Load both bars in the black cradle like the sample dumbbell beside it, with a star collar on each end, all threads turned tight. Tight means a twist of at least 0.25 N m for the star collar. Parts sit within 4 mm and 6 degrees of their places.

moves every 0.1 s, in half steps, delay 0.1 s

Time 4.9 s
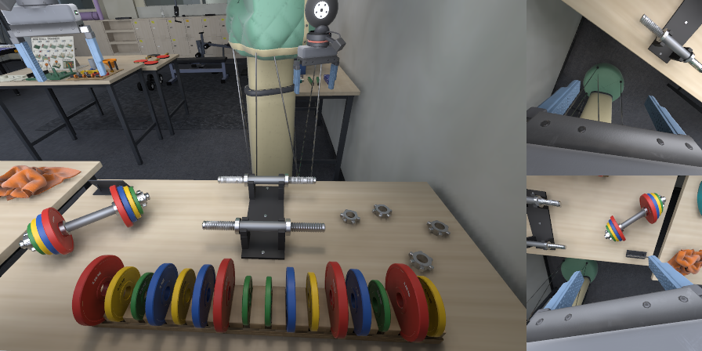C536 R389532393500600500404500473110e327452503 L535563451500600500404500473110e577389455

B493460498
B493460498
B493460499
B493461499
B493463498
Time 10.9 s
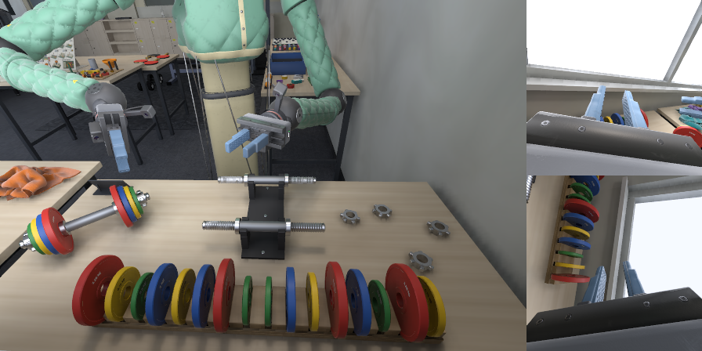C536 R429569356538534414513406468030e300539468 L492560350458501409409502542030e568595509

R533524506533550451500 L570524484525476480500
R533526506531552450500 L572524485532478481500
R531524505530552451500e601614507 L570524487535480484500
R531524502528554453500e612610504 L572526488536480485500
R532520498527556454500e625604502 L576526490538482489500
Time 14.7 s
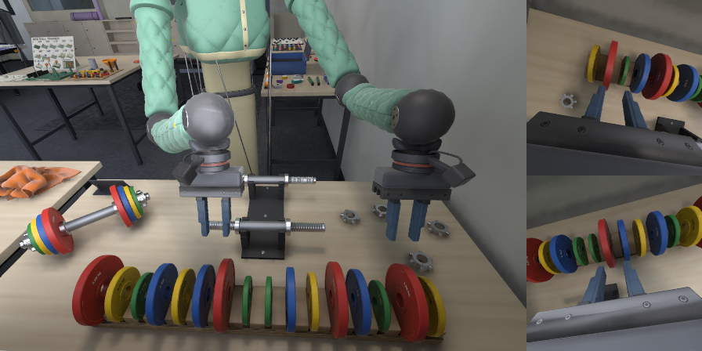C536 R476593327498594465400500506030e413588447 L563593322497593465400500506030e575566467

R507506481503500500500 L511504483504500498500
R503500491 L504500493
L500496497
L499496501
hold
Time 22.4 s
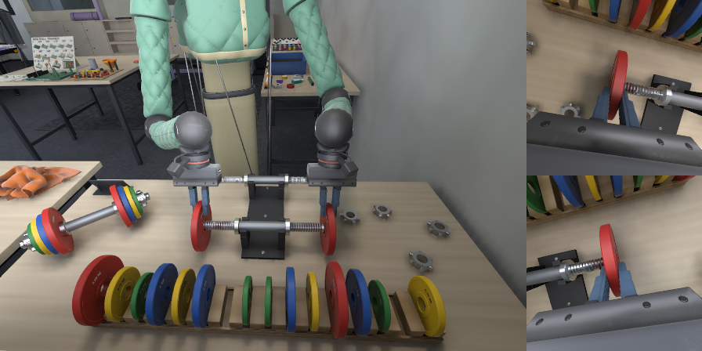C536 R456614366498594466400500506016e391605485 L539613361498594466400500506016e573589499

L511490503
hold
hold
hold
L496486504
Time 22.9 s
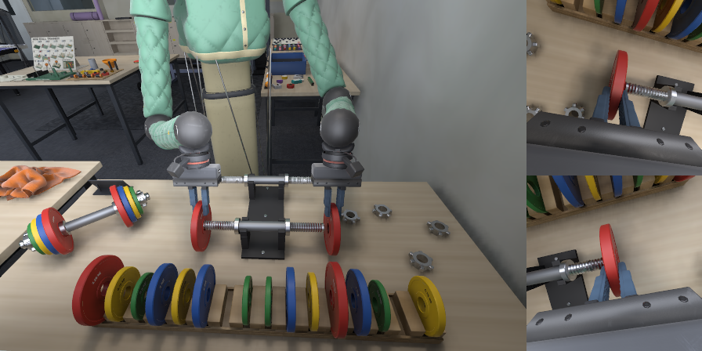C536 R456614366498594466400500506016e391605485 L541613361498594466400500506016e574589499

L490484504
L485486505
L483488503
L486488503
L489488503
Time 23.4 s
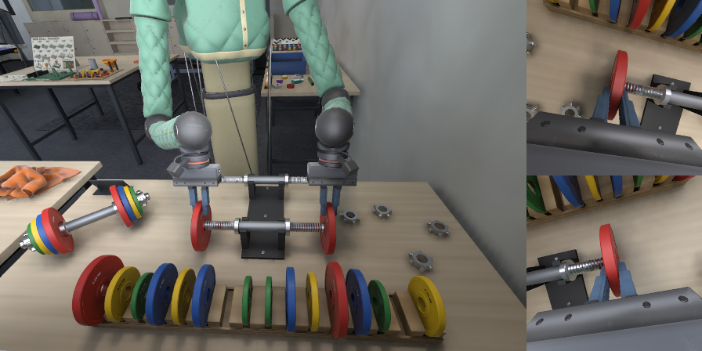C536 R456614366498594466400500506016e391605485 L538612361498594466400500506016e573589499

hold
hold
hold
R509488503 L486490506
R520488502 L475490506
R534490502 L461492507
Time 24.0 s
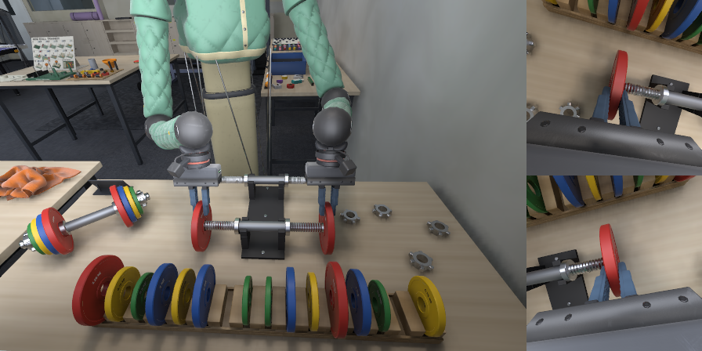C536 R458614366498594466400500506016e393605484 L535612361498594466400500506016e571590499

R545490502 L455490507
R552490500 L449490507
R548490499 L452490507
R547488500 L452490507
R542488502 L456490505
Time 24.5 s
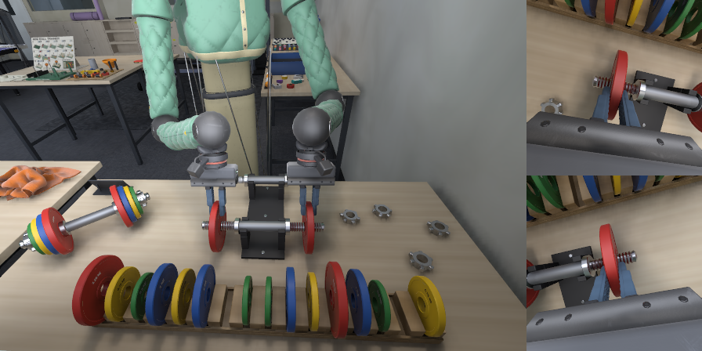C536 R471614365498594466400500506016e402604481 L522612362498594466400500506016e564591497

R531490502 L468490505
R518496501500500500510 L480498503499500499510
R507496501500500500505 L492498503499500499505
R504496501
hold
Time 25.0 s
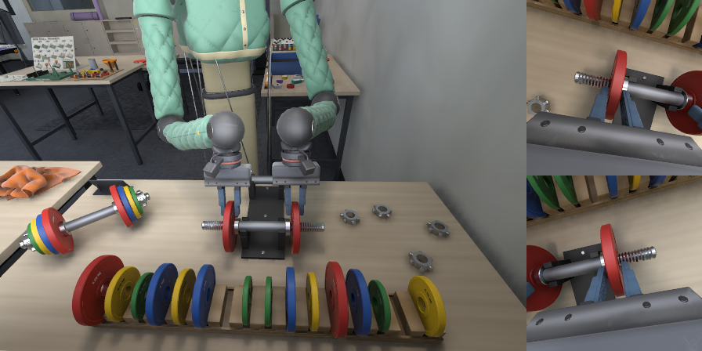C536 R476613365498594466400500506021e406604480 L517612363499594465400501506023e562592496

hold
hold
hold
hold
hold
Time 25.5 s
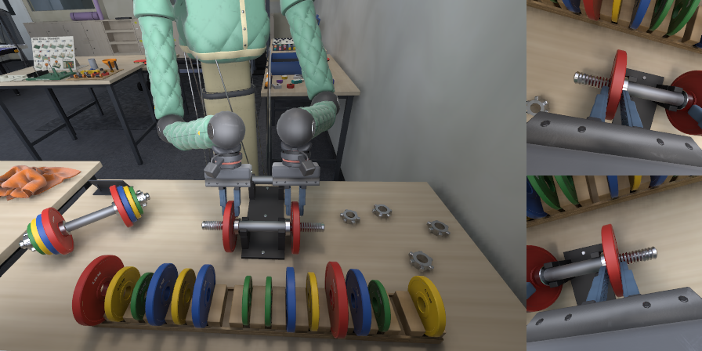C536 R476614365498594466400500506021e406604480 L517613363499594466400501506021e562592496

hold
hold
R500496503
L500496503
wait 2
R501484499 L499486499
R500470494 L500472494
R500452486 L500454486
R495442479503500500508 L501442479500500500508
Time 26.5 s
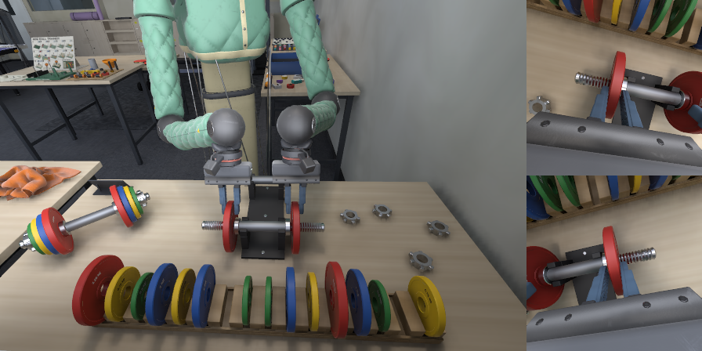C536 R476610364498594466400500506021e407603477 L517609362499594466400501506021e562591493

R481452468513500498500e513476440 L511450469
R465474458521500498500 L524466454
R449492443523500499500 L539484438
R435502432523500499500 L550492424
R430506428 L554500419
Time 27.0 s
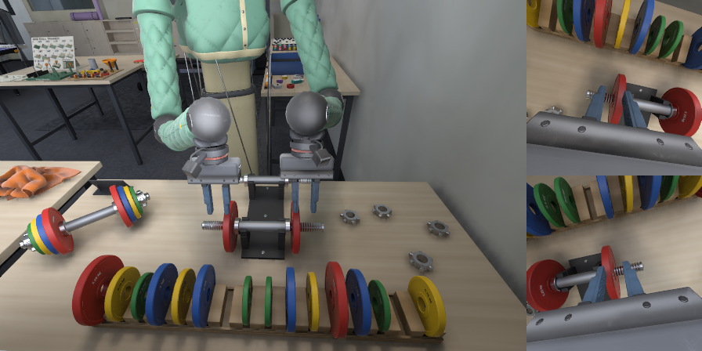C536 R467602351499598481400500506029e408596461 L524600348498594466400500506029e562583481

R430506425 L557498419
R434504427489500500500 L556498424
R439502428479500502500 L553496429
R450500442476500502500 L545496441
R459498453479500502500 L537496452
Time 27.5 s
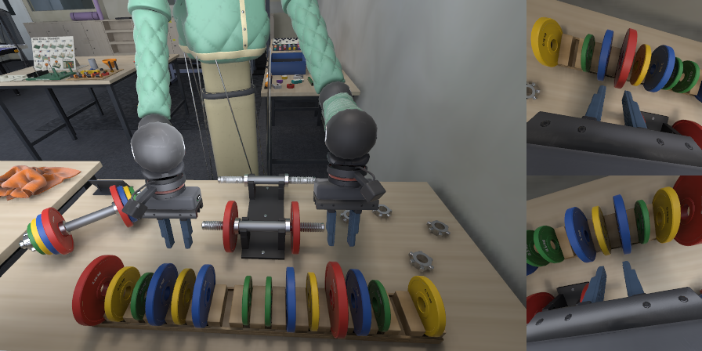C536 R448605329498596473400500506029e398592453 L540601325498594466400500506029e563571467

R475500471486500500500 L523498470
R487498482489500500500 L517498483
R496496493 L508498494
hold
hold
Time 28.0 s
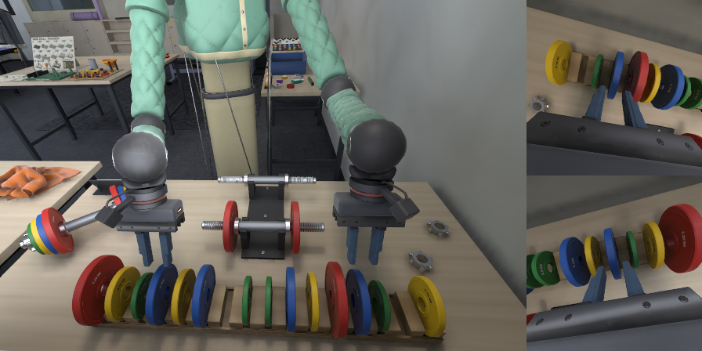C536 R444605324498594466400500506029e395592454 L543601319498594466400501506029e563568463

hold
L501496501
hold
R503498503
hold
R503496503
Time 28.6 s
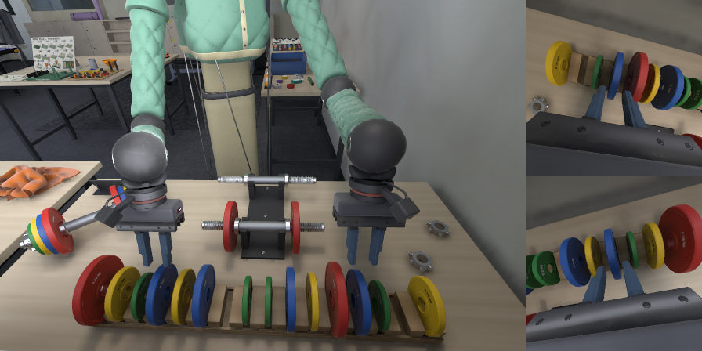C536 R444606324498594466400500506029e395592454 L543601319499594466400501506029e563568463

hold
hold
hold
R500508500 L500506500
R500520494 L500518497
R500534489 L500532492
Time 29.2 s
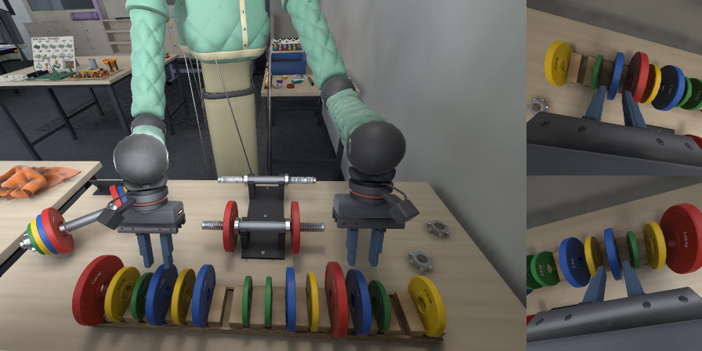C536 R444609323498594465400500506029e396592454 L543605318499594466400501506029e562568463

R500542486 L500544486
R500536489 L500546483499500501500
R500520494 L500540486
L500528492
R500498503 L500514497
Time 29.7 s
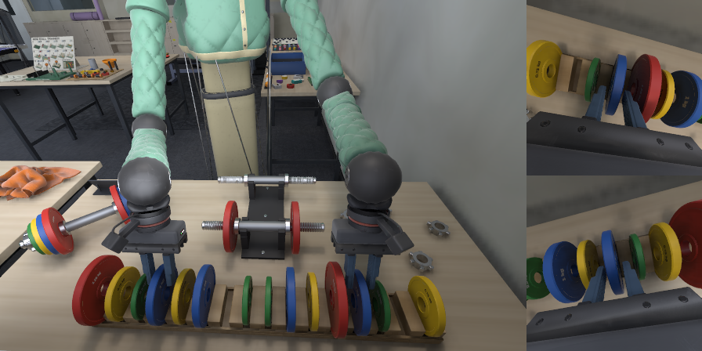C536 R444616320498594466400500506029e396592454 L543616314498594466400500506029e558567460

L501504501
hold
R501496501500500500471 L502498504500500500471
R501496501
hold
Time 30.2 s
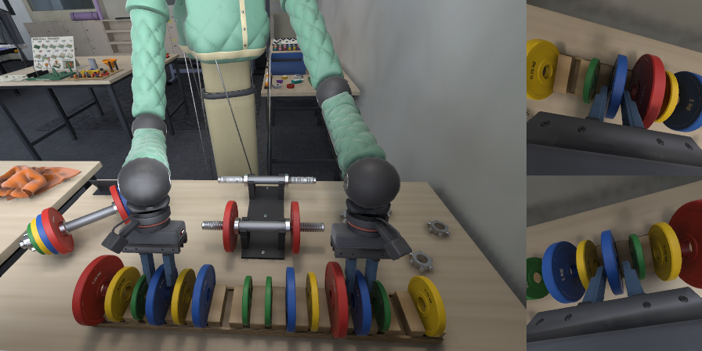C536 R444616320498594466400500506015e396592454 L543616314498594465400500506015e558567460

L501496501
hold
hold
R502486507 L502486504
R502474510 L502474510
R503450517 L502452518
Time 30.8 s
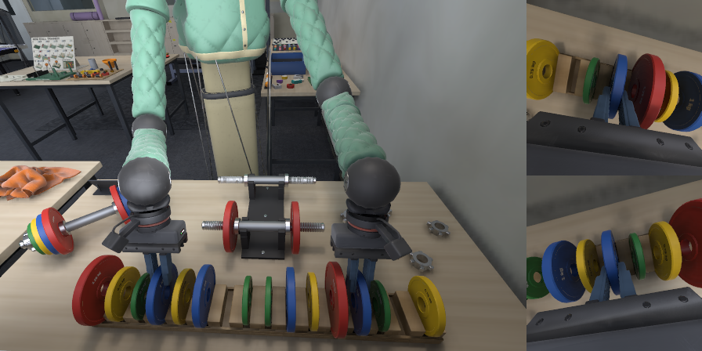C536 R444615321498594467400500506015e396592454 L543615315498594466400500506015e558568461

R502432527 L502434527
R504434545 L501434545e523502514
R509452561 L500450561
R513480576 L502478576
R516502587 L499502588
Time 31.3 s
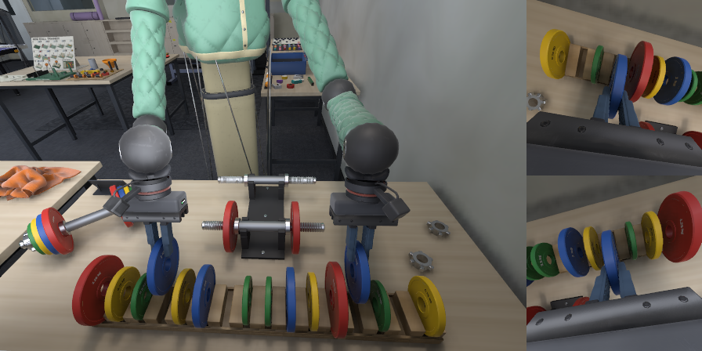C536 R446605336498594466400500506015e394595461 L543605330498594466400500506015e566574471

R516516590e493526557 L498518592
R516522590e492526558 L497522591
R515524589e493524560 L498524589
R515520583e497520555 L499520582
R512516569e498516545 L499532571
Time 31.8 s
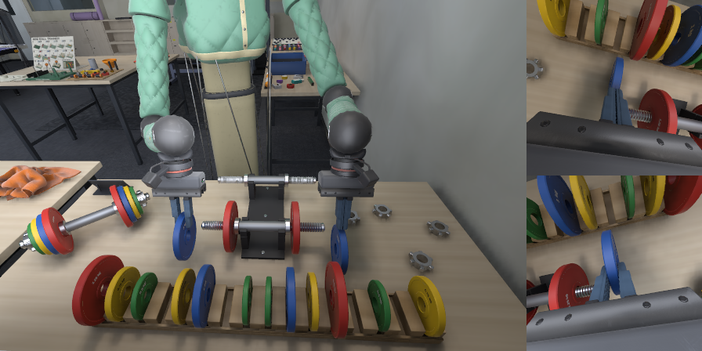C536 R450612359498594466400500506015e391603480 L542612354498594465400500506000e572586492

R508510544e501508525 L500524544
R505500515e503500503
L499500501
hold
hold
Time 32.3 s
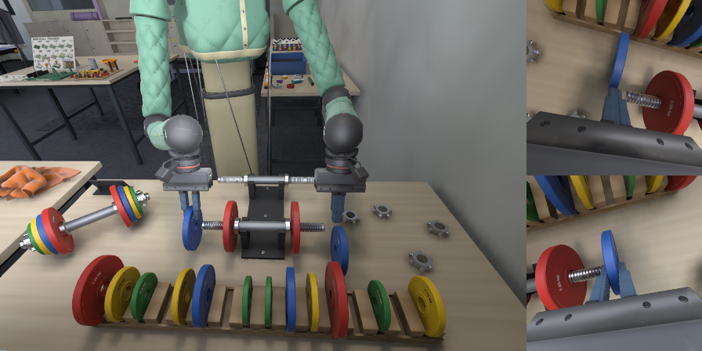C536 R451614362498594466400500506015e390604484 L542614357498594465400500506000e573588497

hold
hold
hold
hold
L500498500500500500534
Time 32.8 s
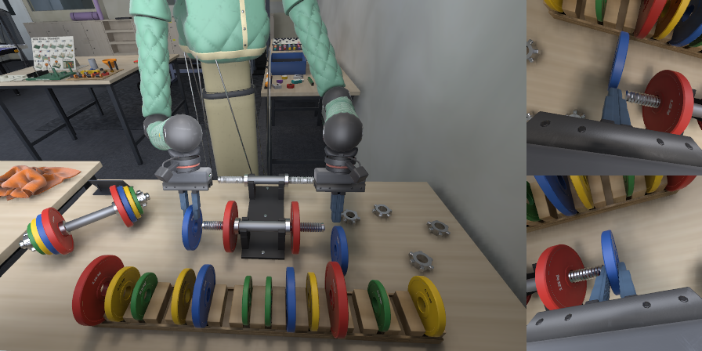C536 R451614363498594466400500506015e390604484 L542614357498594465400500506000e573588497

hold
L500496503
hold
hold
hold
L500498492
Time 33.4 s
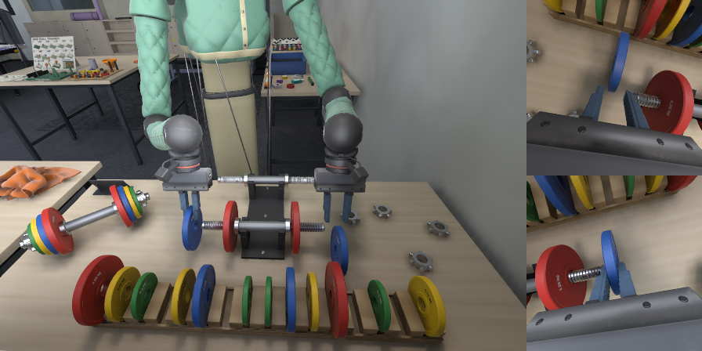C536 R451614363498594466400500506015e390604484 L542614357498594465400500506034e573588497

L499498480
L501498470
L502502463
L500510465
L499516472
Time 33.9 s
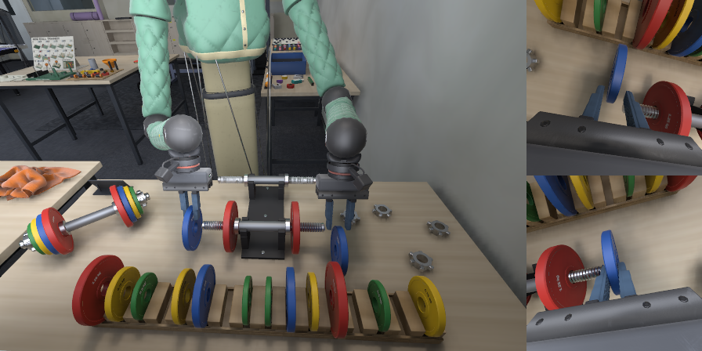C536 R451614362498594466400500506015e390604484 L542616348498594466400500506034e570585490

L499516480
L500512492
L501506499
hold
hold
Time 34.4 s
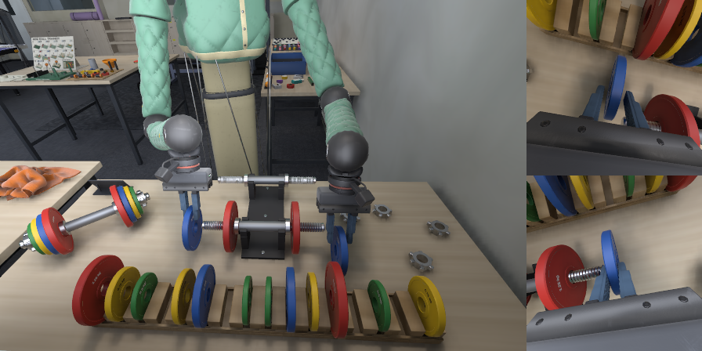C536 R451614363498594466400500506015e390604484 L542619345498594465400500506034e569584488

L500496503500500500466
hold
hold
hold
hold
hold
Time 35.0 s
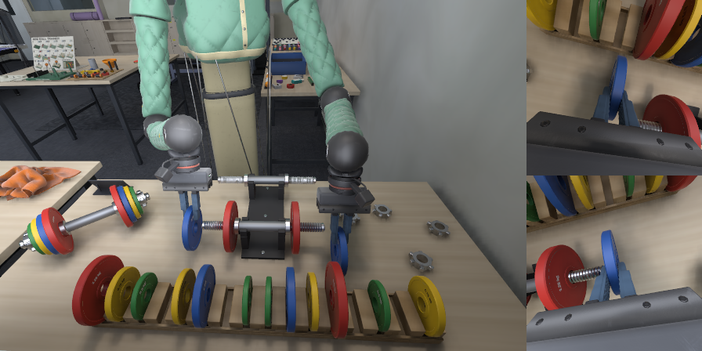C536 R451614363498594466400500506015e390604484 L542619345498594466400500506015e569584487

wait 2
R502494510 L500486508
R502494518 L500478517
R502494521 L499472533
R500492517497500500500 L498472548
R499492513 L499474557
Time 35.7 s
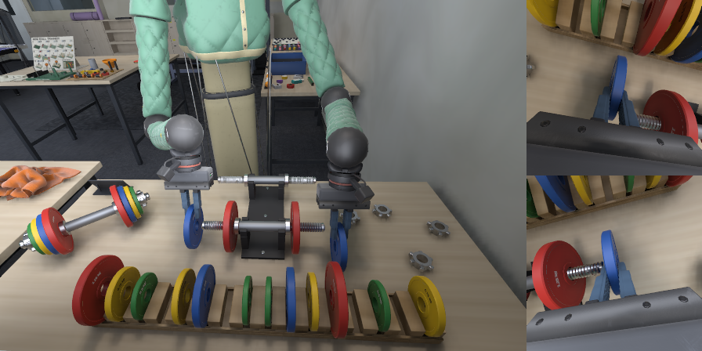C536 R451615365498594466400500506015e390605487 L542617350498594466400500506015e571586493

L498480551
R500492503 L500490538
L498494523
L499492510
hold
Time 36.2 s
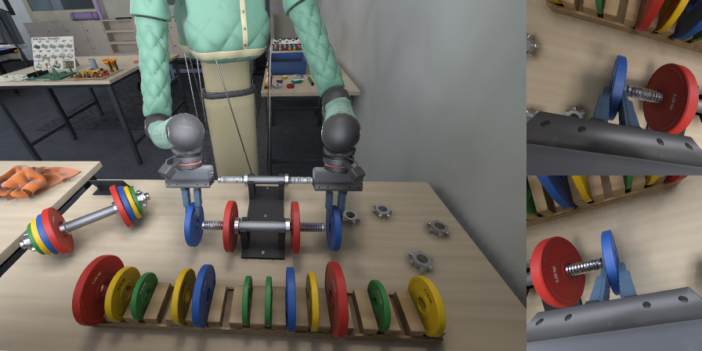C536 R451615366498594466400500506015e389605487 L542616360498594466400500506015e573589499

hold
hold
hold
hold
R506492500 L493490502
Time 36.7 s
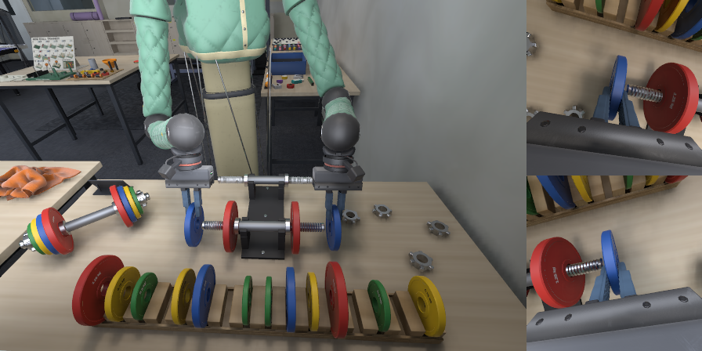C536 R451615366498594466400500506015e389605487 L542615360498594466400500506015e573589500

R513494498 L486490503
R517492500 L480490503
R516492501 L480490503
R516490501 L482490505
R514490502 L486490503
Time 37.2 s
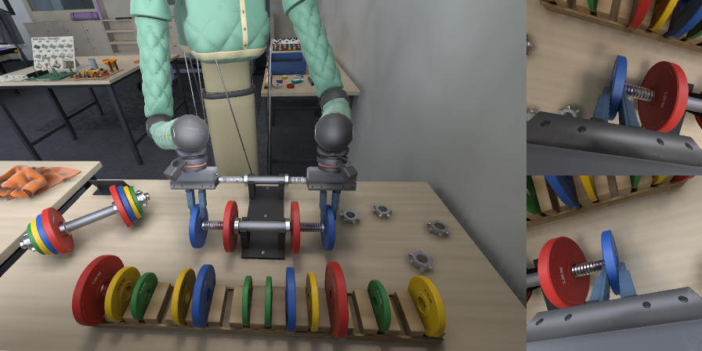C536 R455615365498594466400500506015e392605486 L537615360498594466400500506015e571590499

L492492503
hold
hold
hold
R511490503 L487490505497500500500
R526490502 L475490506
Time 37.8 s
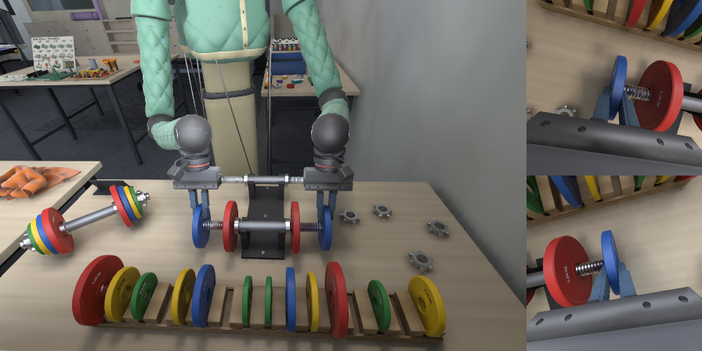C536 R457615365498594466400500506015e394605486 L535615360498594466400500506015e570590499

R538490500 L462490505
R544492500 L456490505
R538492500 L459490505
R526496502500500500510 L475498503500500500510
R510496501500500500505 L489496503500500500505
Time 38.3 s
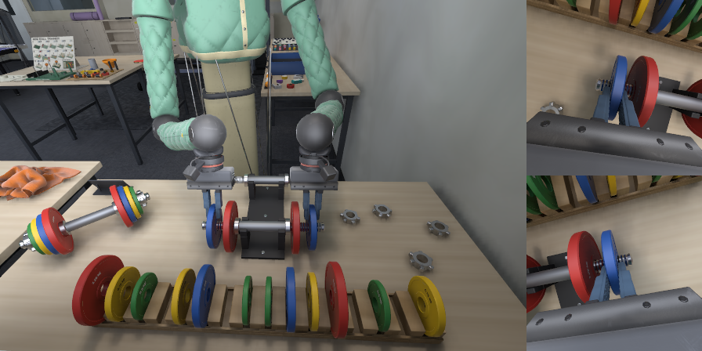C536 R466615365498594466400500506015e401605483 L526615361498594466400500506015e565591497

hold
R500496503
hold
hold
hold
